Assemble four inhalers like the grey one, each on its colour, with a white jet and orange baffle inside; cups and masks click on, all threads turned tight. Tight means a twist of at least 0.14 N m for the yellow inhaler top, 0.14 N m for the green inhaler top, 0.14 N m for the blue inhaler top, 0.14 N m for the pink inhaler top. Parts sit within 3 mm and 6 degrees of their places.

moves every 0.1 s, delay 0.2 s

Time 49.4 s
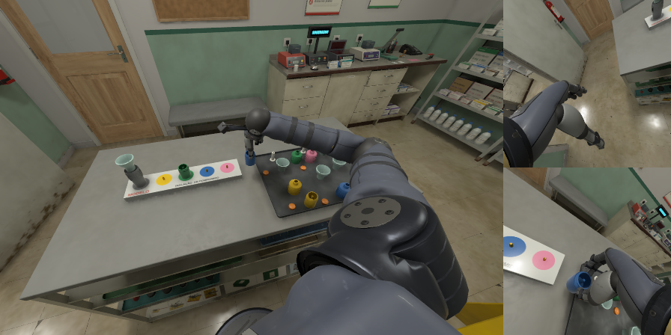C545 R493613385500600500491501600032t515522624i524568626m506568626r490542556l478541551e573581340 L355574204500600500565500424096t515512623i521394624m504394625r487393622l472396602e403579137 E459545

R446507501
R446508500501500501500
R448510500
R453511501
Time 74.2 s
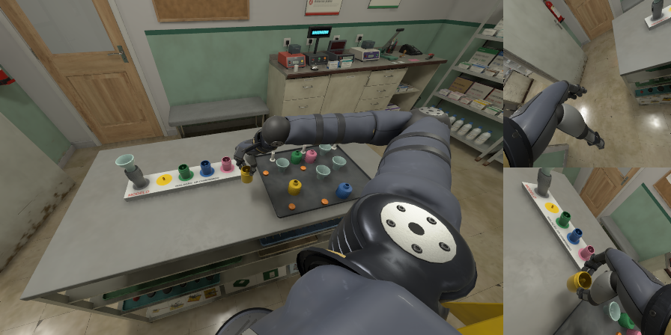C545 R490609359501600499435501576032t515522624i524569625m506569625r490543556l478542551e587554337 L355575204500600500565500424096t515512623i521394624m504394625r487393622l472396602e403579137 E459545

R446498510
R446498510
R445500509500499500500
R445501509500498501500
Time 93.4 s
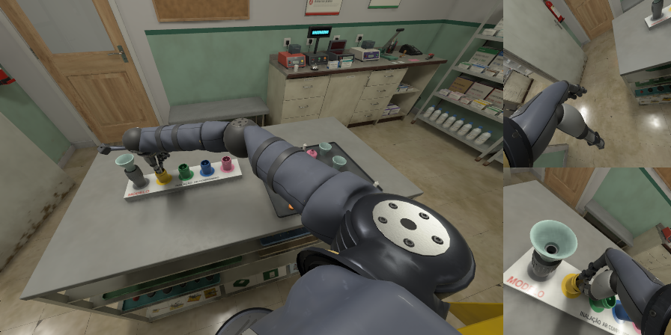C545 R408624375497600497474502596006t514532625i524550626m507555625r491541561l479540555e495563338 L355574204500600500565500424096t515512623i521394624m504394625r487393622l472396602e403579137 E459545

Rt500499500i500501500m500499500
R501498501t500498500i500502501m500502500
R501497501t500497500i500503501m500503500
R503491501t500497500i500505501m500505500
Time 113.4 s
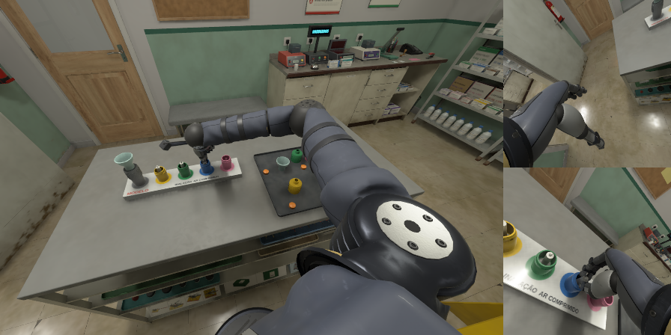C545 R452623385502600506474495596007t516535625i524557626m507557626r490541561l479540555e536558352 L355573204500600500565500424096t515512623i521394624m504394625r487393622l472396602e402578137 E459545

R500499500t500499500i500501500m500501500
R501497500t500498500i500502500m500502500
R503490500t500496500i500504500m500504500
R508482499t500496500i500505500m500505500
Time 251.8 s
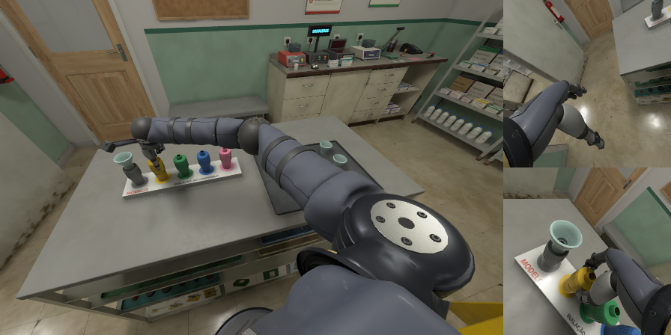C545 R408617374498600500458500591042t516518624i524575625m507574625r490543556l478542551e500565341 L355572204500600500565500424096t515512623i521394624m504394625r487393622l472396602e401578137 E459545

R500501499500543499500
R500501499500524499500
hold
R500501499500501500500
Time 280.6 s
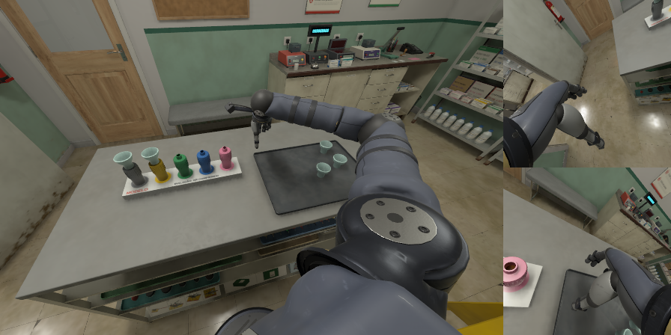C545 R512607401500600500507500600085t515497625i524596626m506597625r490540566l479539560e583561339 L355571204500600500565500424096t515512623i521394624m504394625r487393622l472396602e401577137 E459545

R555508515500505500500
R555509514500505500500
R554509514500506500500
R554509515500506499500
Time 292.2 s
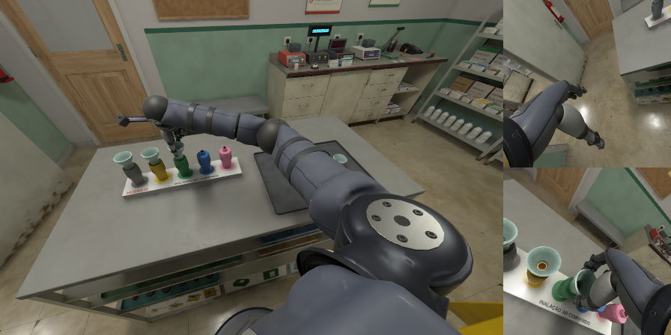C545 R429604382500600500475500597047t515506625i524567625m506568626r490542559l478541554e516568347 L355571204500600500565500424096t515512623i521394624m504394625r487393622l472396602e402577137 E459545

R498500499
R499500498
R500500497
R501499498
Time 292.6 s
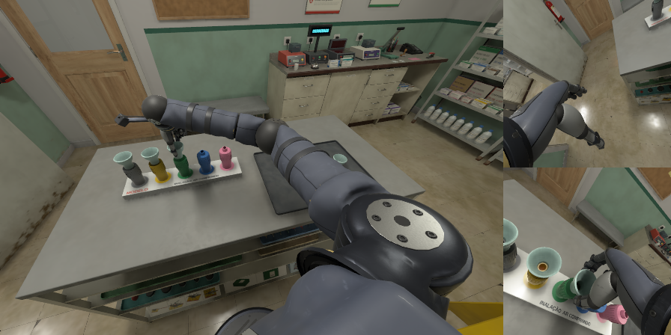C545 R429604382500600500475500597047t515506625i524567625m506568626r490542559l478541554e515568347 L355571204500600500565500424096t515512623i521394624m504394625r487393622l472396602e402577137 E459545

R502499498
R503499499
R503500500
R502500501
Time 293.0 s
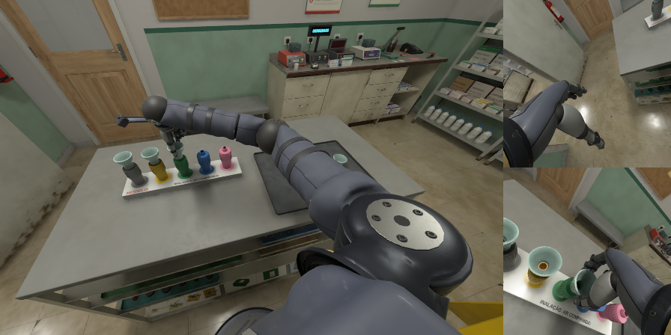C545 R429604382499600500475500597047t515506625i524567625m506568626r490542559l478541554e516568347 L355571204500600500565500424096t515512623i521394624m504394625r487393622l472396602e402577137 E459545

R501500501
hold
R499501500
R499501499
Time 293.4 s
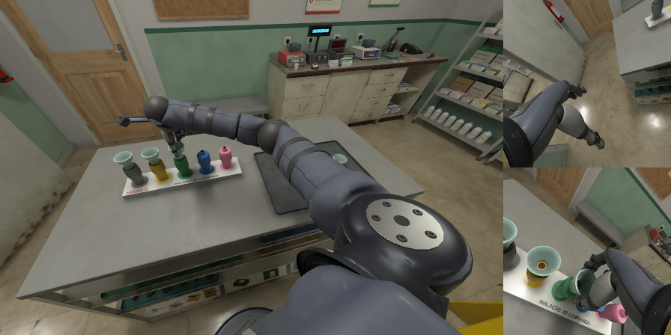C545 R430604382499600500475500597047t515506625i524567625m506568626r490542559l478541554e516569347 L355571204500600500565500424096t515512623i521394624m504394625r487393622l472396602e402577137 E459545

hold
hold
R500499500t500505500i500498499m500496498
Rt500502500i500499500m500499500
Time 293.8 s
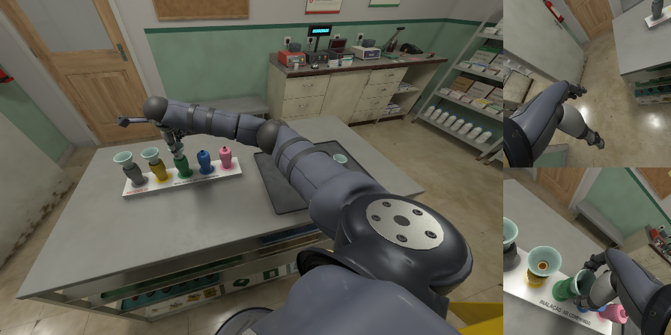C545 R429604382500600500475500597047t515506625i524567625m506568626r490542559l478541554e516569347 L355571204500600500565500424096t515512623i521394624m504394625r487393622l472396602e402577137 E459545

R500498500t500499500i500501500m500501500
R501497499t500498500i500502500m500502500
R502491494t500496500i500504500m500503500
R503485488t500495500i500505500m500504500
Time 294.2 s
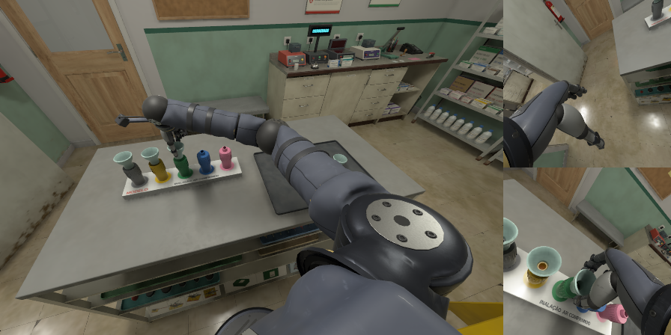C545 R429603382500600500475500597049t515505625i524568625m506570626r490542559l478541554e515568347 L355571204500600500565500424096t515512623i521394624m504394625r487393622l472396602e402577137 E459545

R505485481t500489500i500519500m500521499r500499503l500500502
R507490476t500489500i500522500m500523499r500499505e506494503
R507497475t500494500m500518499e506499502
R506504478t500502500r500499503l500500502e505503501
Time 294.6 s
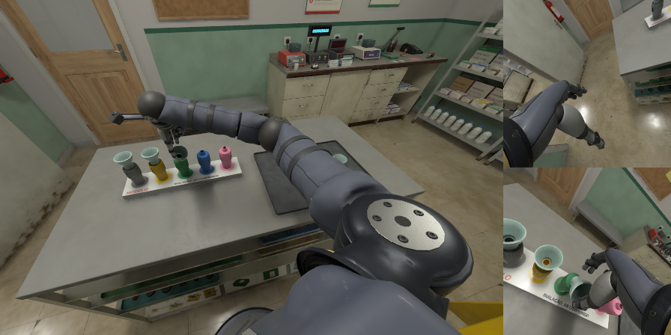C545 R431598375499600500475500597077t515494625i524585626m506587626r490541562l478541555e517567348 L355571204500600500565500424096t515512623i521394624m504394625r487393622l472396602e402577137 E459545

R504513487t500506500m500501500r500500502
R501518496t500507500
R500520500r500500502l501498503
R500519500
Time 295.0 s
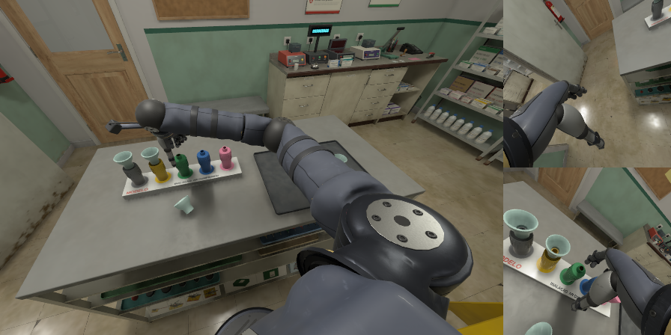C545 R433602368499600500475500597080t515498625i524593626m506594625r490541565l478541557e519569348 L355571204500600500565500424096t515512623i521394624m504394625r487393622l472396602e401577137 E459545

R500517500l500499501
R500517500l500500501
R500515500
R501518499
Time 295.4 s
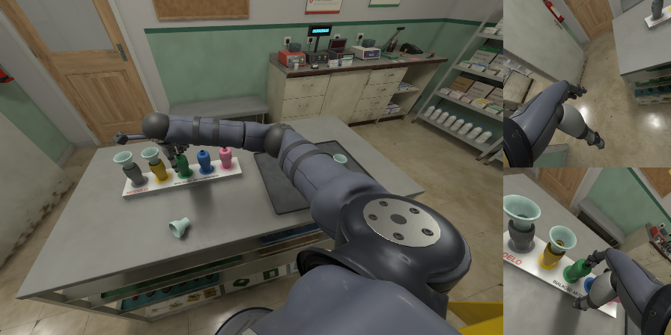C545 R432609369499600500475500597078t515500625i524593626m506593625r491540566l478539559e520573347 L355571204500600500565500424096t515512623i521394624m504394625r487393622l472396602e401577137 E459545

R501519499
R500520500m501500502
R500520501
R500519501m501499503
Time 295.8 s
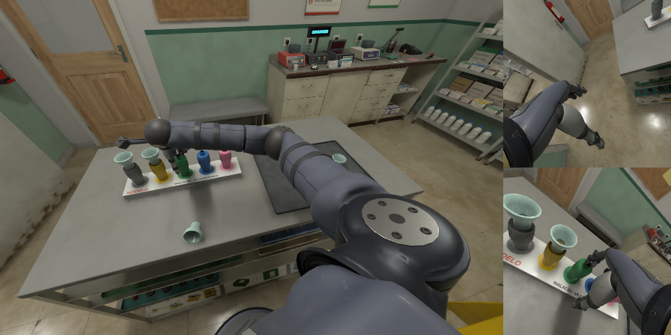C545 R432610370498600504475495597079t515500625i524594625m506594623r490540566l479539560e520574348 L355571204500600500565500424096t515512623i521394624m504394625r487393622l472396602e401577138 E459545

R501514501i500499500
R501506501
R500494501i499499500m501499503
R500482501m501499503
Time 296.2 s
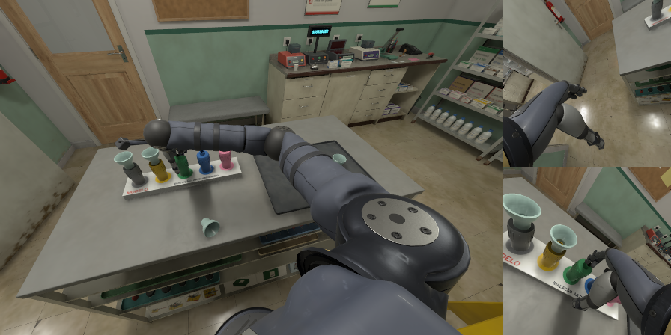C545 R433609369499600503475497597078t515500625i524593625m506594625r490540566l479539560e520574348 L355571204500600500565500424096t515512623i521394624m504394625r487393622l472396602e401577137 E459545

R500474501e498483503
R500473500m500500499l500500499e496485502
R499479505i501500500m499500498e496489501
R496487513
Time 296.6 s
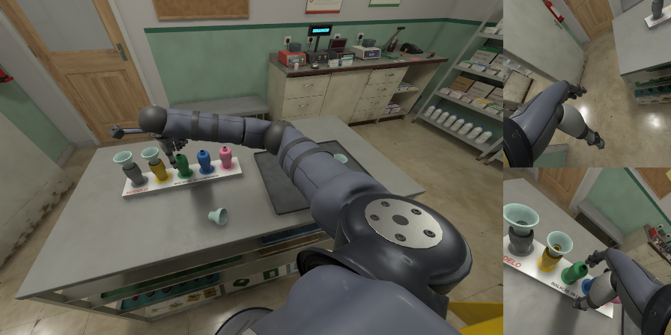C545 R433601369499600500475500597078t515500625i523593625m507593627r490540566l479539560e519569348 L355571204500600500565500424096t515512623i521394624m504394625r487393622l472396602e401577137 E459545

R494495522
R494501526
R495505520
R497506511
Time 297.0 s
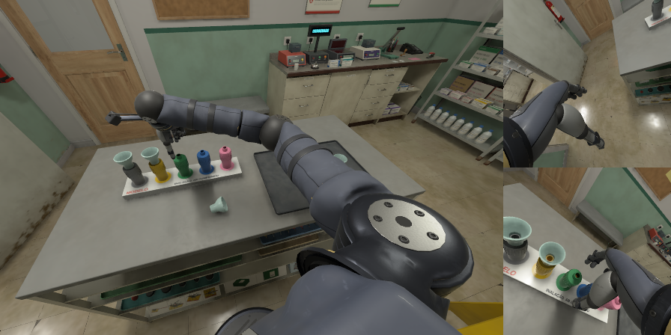C545 R430598378500600499475501597078t515500625i524593625m506593625r490540566l479539559e517566347 L355571204500600500565500424096t515512623i521394624m504394625r487393622l472396602e402577137 E459545

R499504504
hold
hold
hold
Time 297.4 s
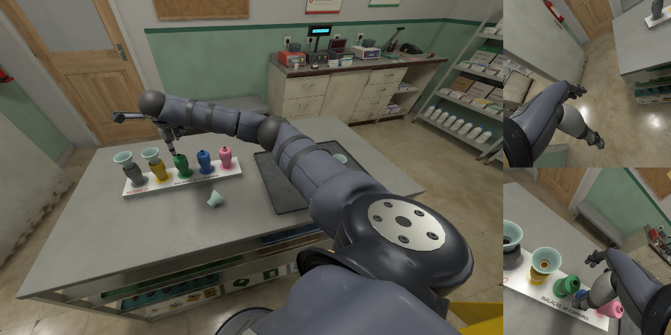C545 R430599380500600500475500597078t515500625i524593625m506593625r490540566l479539559e516567347 L355571204500600500565500424096t515512623i521394624m504394625r487393622l472396602e401577137 E459545

hold
R500504500t500501500i500497500m500497500
R500508500t500504500i500494500m500495500
R500509500m500495500
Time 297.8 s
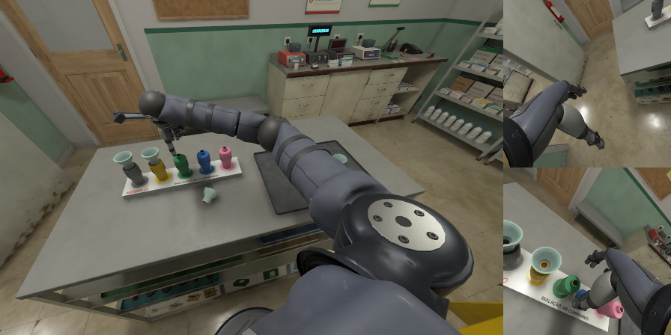C545 R430600380500600500475500597077t515500625i524593625m506593625r490540566l479539559e516567347 L355571204500600500565500424096t515512623i521394624m504394625r487393622l472396602e401577137 E459545

R500507500t500504500i500494500m500495500
Rt500504500i500494500m500495500
Ri500494500m500495500
Rt500504500i500495500m500495500
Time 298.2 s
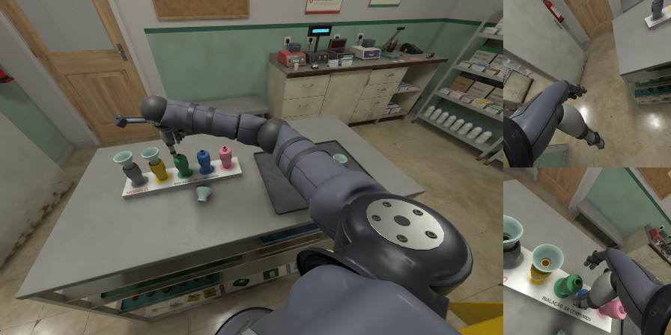C545 R430603379500600500475500597066t515505625i524585625m506586625r490540566l479539559e516568347 L355571204500600500565500424096t515512623i521394624m504394625r487393622l472396602e401577137 E459545

Rt500503500i500495500m500495500
Rt500504500i500495500m500495500
Rt500504500i500495500m500495500
R501499500t500504500i500495500m500495500
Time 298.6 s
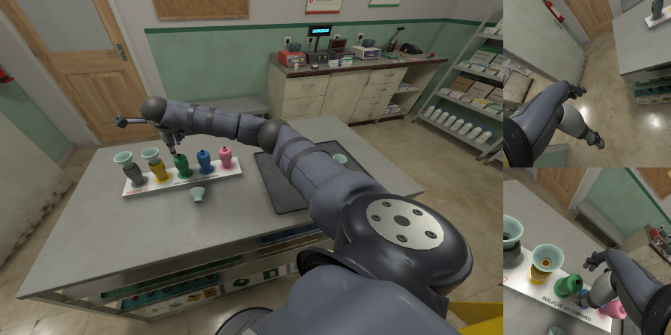C545 R430603379500600500475500597054t515509625i524578625m506580625r490540566l479539559e516568347 L355571204500600500565500424096t515512623i521394624m504394625r487393622l472396602e401577137 E459545

R501498500t500504500i500495500m500495500
R500498500t500504500i500495500m500495500
R500498500t500505500i500495500m500495500
Rt500505500i500495500m500495500
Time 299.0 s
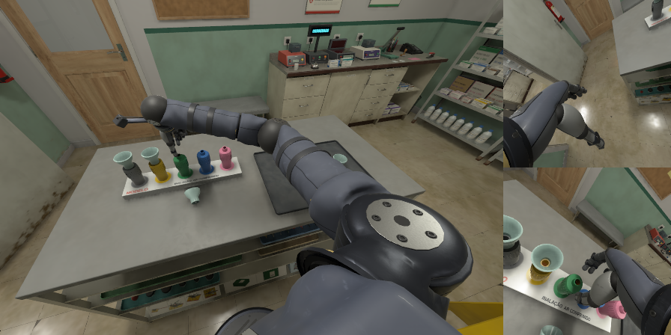C545 R430602380500600500475500597045t515514625i524572625m506574625r490540566l479539559e516568347 L355571204500600500565500424096t515512623i521394624m504394625r487393622l472396602e401577137 E459545

Rt500505500i500495500m500495500
Rt500505500i500495500m500495500
Rt500505500i500495500m500495500
Rt500506500i500495500m500495500
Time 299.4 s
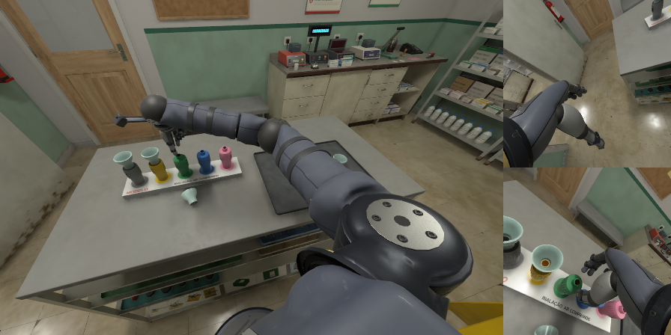C545 R430602379500600500475500597032t515520625i524566625m506567625r490540566l479539559e516568347 L355571204500600500565500424096t515512623i521394624m504394625r487393622l472396602e401577137 E459545

Rt500506500i500495500m500495500
Rt500506500i500495500m500495500
Rt500506500i500495500m500495500
Rt500506500i500495500m500495500
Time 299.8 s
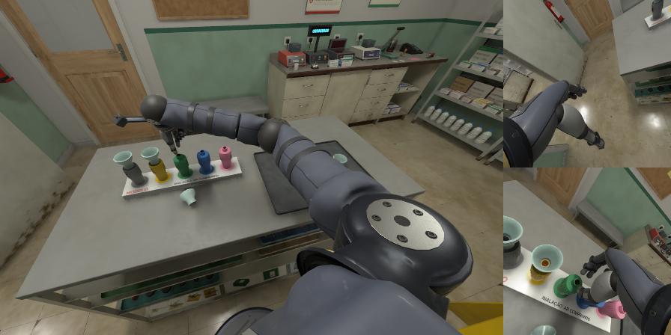C545 R430602380500600500475500597019t515527625i524560625m506561625r490540566l479539559e516568347 L355571204500600500565500424096t515512623i521394624m504394625r487393622l472396602e401577137 E459545

Rt500506500i500495500m500495500
Rt500506500i500495500m500495500
Rt500506500i500494500m500495500
Rt500506500m500495500
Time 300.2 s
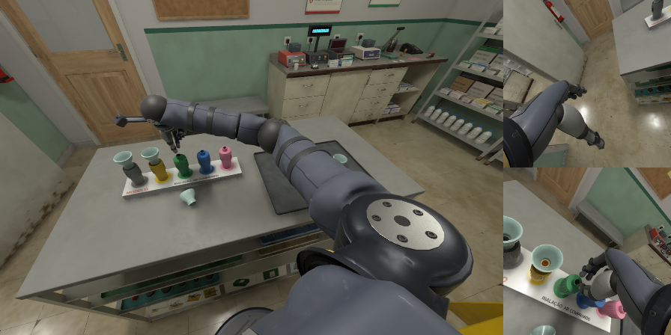C545 R430602380500600500475500597008t515533625i524555626m506556626r490540566l479539559e516568347 L355571204500600500565500424096t515512623i521394624m504394625r487393622l472396602e401577137 E459545

R500499500500499500500t500499500i499505500m500506500
R501497498500495500500t500489500i500517501m500516500
R502496496499491500500t500479500i501527501m500523500
R503497493498486501500t500474500i500525500m500526500
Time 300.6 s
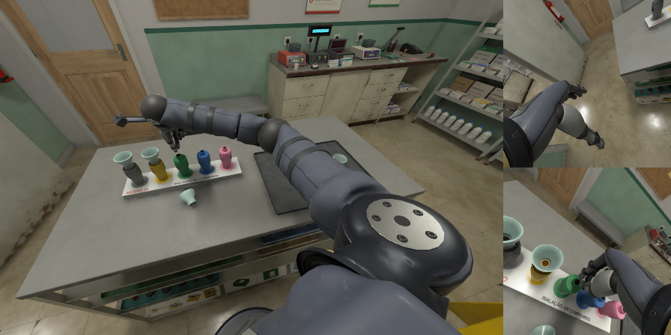C545 R430602379500600500472500596009t515534625i524557626m506559625r490540566l479539559e517568347 L355571204500600500565500424096t515512623i521394624m504394625r487393622l472396602e402577137 E459545

R504500491497483501500t500472500i499528499m500527500
R504502491497481501500t500477499i499522498m500523499e518501504
R503503491497481501500i500516499e517501503
R503503491497481501500e515503502
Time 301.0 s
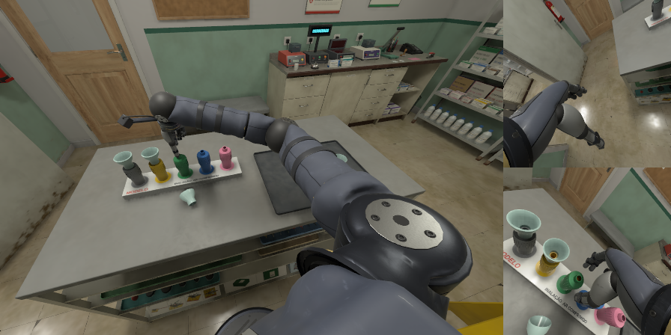C545 R431601376499600496450503587073t515503625i524591626m506591626r490540566l479539559e523569349 L355571204500600500565500424096t515512623i521394624m504394625r487393622l472396602e401577137 E459545

R503504491497481501500i500502500m500502500e514503502
R504505491497482501500
R504505491497482501500
R504505491497481501500
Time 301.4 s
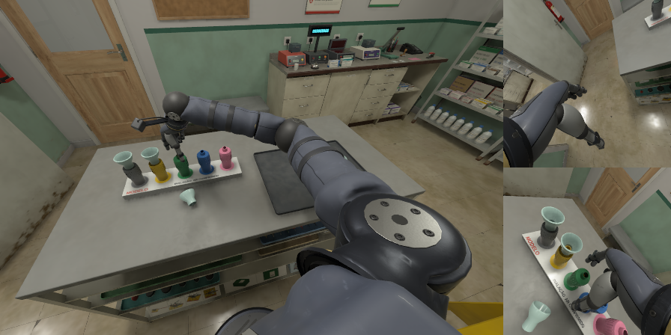C545 R432603372500600492428505569086t515496624i524597625m506598625r490540566l479539559e529570350 L355571204500600500565500424096t515512623i521394624m504394625r487393622l472396602e401577137 E459545

R503506491496481501500
R503506491496481501500
R503507491497482501500
R503506491497482502500
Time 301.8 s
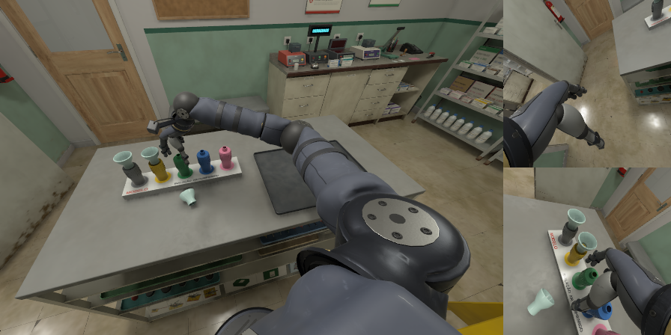C545 R434606367502599486410507543086t515496624i524597625m506598625r490540566l479539559e532572350 L355571204500600500565500424096t515512623i521394624m504394625r487393622l472396602e401577137 E459545

R504507491497481501500
R504507491497481501500
R503507491497481501500
R503508490497481501500
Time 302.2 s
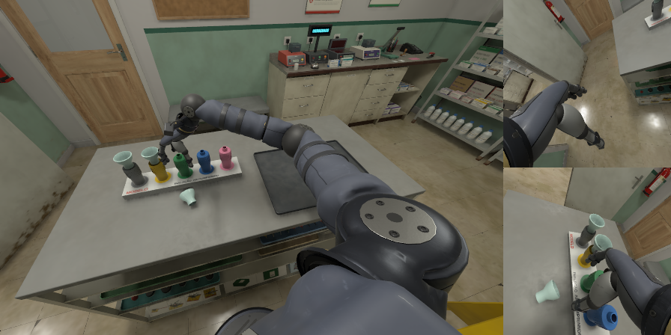C545 R435608363503599484402507520086t515496624i524597625m506598625r490540566l479539559e533574349 L355571204500600500565500424096t515512623i521394624m504394625r487393622l472396602e401577137 E459545

R503509490497481501500
R503508491497482501500
R503509491497482501500
R503510491497481501500
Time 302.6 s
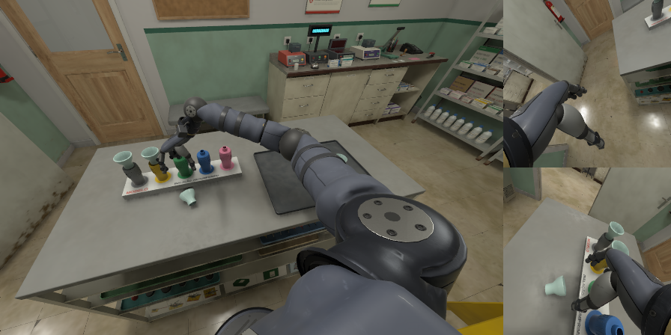C545 R437612359507598481400505492086t515496624i524597625m506598625r490540566l479539559e531577348 L355571204500600500565500424096t515512623i521394624m504394625r487393622l472396602e401577137 E459545

R503510491497481501500
R503510490498481501500
R503512490498482501500
R502514491497483501500e487501497
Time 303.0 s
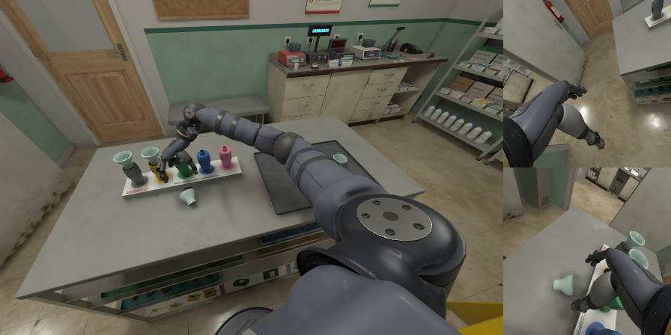C545 R438616355511597479407503464086t515496624i524597625m506598625r490540566l479539559e526579347 L355571204500600500565500424096t515512623i521394624m504394625r487393622l472396602e401577137 E459545

R502514492497485501500e487501497
R502513495498488500500
R502513496499493500500
R501508498500497500500
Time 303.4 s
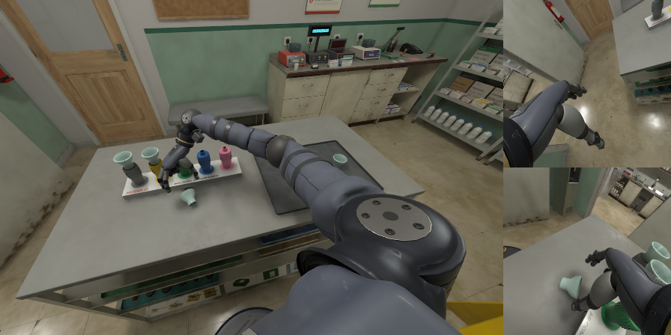C545 R439623352515597478418500443086t515496624i524597625m506598625r490540566l479539559e521581345 L355571204500600500565500424096t515512623i521394624m504394625r487393622l472396602e402577137 E459545

hold
hold
R500500500
hold
hold
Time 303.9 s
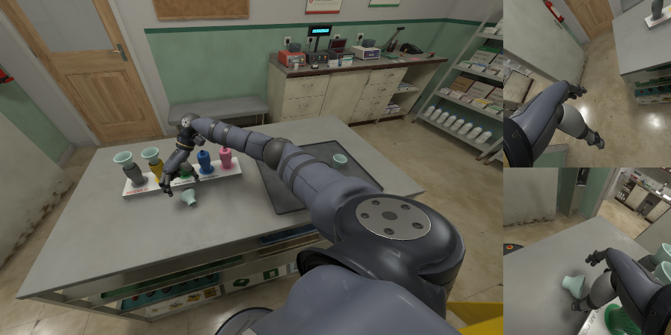C545 R439624351515597479419500442086t515496624i524597625m506598625r490540566l479539559e520582345 L355571204500600500565500424096t515512623i521394624m504394625r487393622l472396602e402577137 E459545

hold
R500508500t500505500i500496500m500495500
R500516500500499500500t500506500i500495500
R500519500t500506500i500495500m500495500
R500517500t500506500i500495500m500495500
R500516500t500506500i500495500m500495500
